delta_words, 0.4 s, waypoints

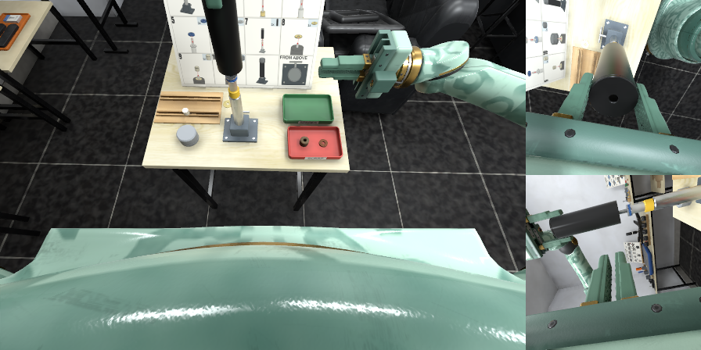R 118 293 328, -100 1 1, 1 100 -1, 7. L -66 176 354, -1 100 0, -2 0 -100, 50. Base. Head 0 69. Camera 1320, 0 93 36, 100 0 0

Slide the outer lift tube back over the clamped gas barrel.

R right 0 tipaway 0 open 1 L left 1 down 106 near 1 tipaway 0 close 10 B500500500
